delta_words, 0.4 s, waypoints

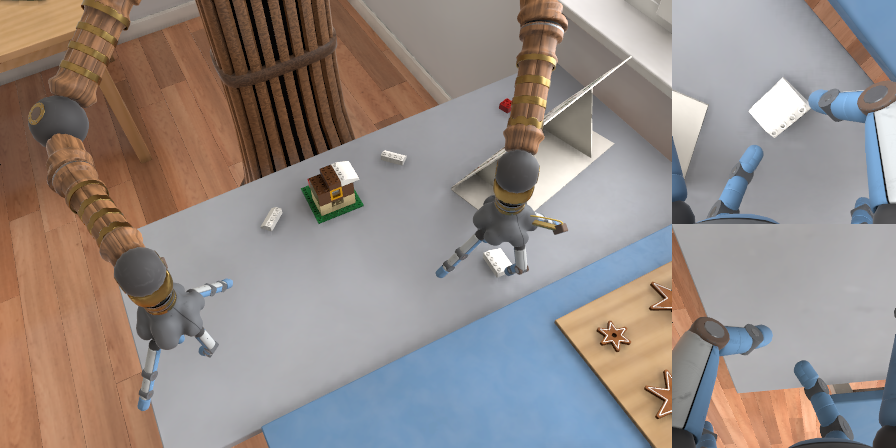R -400 1073 502, 0 100 0, 89 0 -46, 41, tips 0 -31 179, 144 0 159, 0 30 178, -146 0 158. L 262 1144 727, 0 100 0, 38 0 -92, 77, tips 0 48 179, 145 0 158, 0 -48 179, -146 0 157. Base. Camera 1197, -8 81 59, 100 9 0

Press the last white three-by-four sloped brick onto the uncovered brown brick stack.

R right 0i502500498m500500500r500500500 L down 26 tipaway 0 open 1i500500501m500500500r500500500 B500500500
